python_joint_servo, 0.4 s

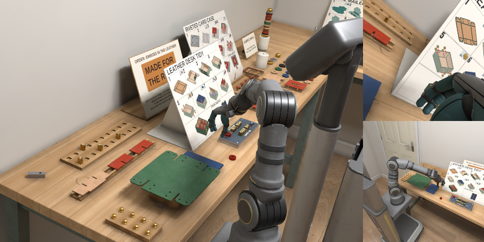R joints 35 4 -26 110 36 42 -60, 336 -332 107, 0 0 -100, 92 -38 0, 32, tips 13 17 104, 18 62 105, 3 62 105. Torso joints 404. Base. Camera -180 1057 887, 38 -80 -46, -87 -48 12
arm.servo_j([0.606, 0.062, -0.456, 1.912, 0.629, 0.737, -1.042])
arm.gripper.move(0.032)
arm.move_thumb(0.013, 0.017, 0.104)
arm.move_index(0.018, 0.062, 0.105)
arm.move_middle(0.003, 0.062, 0.105)
torso.move(0.404)
base.move(0.000, 0.000, 0.000)

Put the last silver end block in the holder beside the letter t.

arm.servo_j([0.607, 0.064, -0.457, 1.911, 0.630, 0.737, -1.044])
arm.move_thumb(0.012, 0.017, 0.104)
base.move(0.000, 0.100, 0.000)
